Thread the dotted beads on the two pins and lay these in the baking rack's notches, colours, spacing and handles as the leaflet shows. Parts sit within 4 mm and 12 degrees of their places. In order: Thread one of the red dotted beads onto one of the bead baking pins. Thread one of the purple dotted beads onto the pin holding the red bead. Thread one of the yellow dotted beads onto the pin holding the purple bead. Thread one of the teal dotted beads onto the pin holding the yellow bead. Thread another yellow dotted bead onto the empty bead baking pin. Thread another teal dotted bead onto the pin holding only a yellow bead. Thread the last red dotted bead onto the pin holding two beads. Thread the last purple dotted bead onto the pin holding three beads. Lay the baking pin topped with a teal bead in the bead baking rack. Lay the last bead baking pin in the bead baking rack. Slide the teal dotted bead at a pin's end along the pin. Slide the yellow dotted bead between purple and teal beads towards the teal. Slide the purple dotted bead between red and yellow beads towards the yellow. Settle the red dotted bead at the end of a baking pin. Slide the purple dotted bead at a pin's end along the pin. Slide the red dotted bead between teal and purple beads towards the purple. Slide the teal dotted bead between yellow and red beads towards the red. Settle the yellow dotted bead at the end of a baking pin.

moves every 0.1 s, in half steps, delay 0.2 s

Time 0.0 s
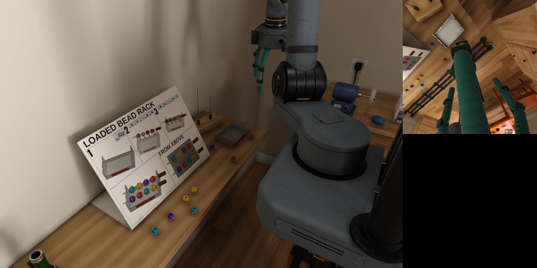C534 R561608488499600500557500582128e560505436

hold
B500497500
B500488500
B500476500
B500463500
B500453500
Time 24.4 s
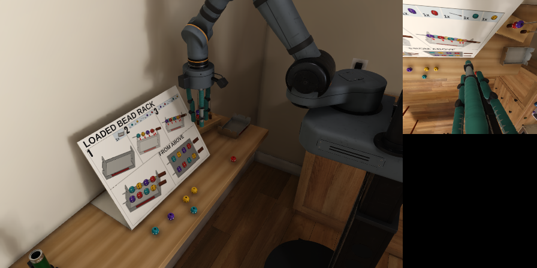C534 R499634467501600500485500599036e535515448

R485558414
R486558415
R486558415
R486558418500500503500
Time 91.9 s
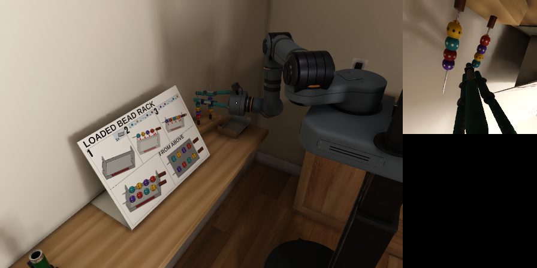C534 R500639522405500532484587453021e569580501

hold
hold
hold
hold
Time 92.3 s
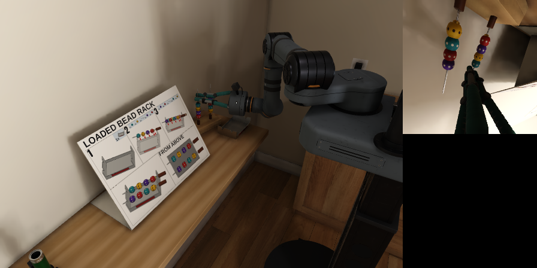C534 R500639522405500532484587453007e569580501

R501498501
R500488500
R501476499
R501462499
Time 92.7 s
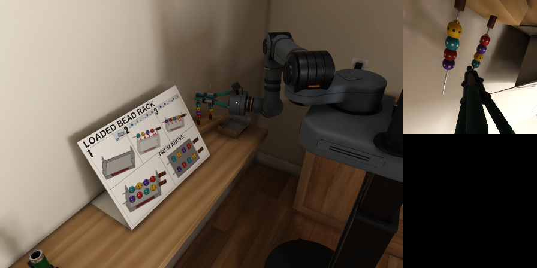C534 R500639522405500532484587453006e569580501

R500456500499498499500
R497466497494488486500
R499484496490474470500
R501498493485466459500
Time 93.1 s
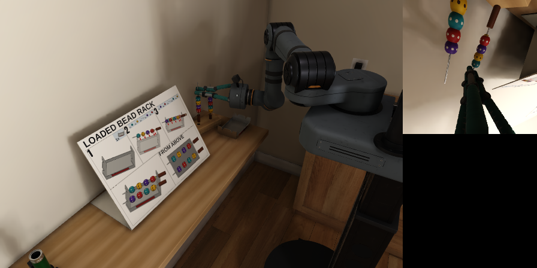C534 R500631521405503531486586451006e570571500

R504506493483462452500
R504508493483460449500e477402500
R506508494486462449500
R509510492495466449500
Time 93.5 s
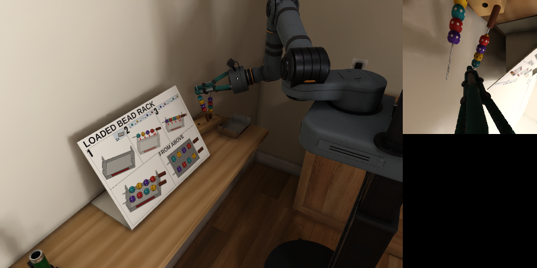C534 R500630520406534505526579444006e570549504

R514514489505466448500
R526522480516468451500
R534530472523468452500
R531528472524466451500
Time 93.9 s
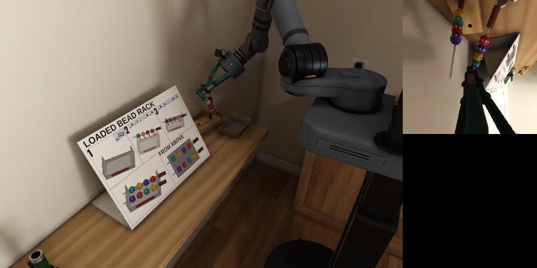C534 R502633518428567482567560455006e562534502

R524522479527466451500
R524528482527462453500
R530538473526458461500
R538552465526454466500
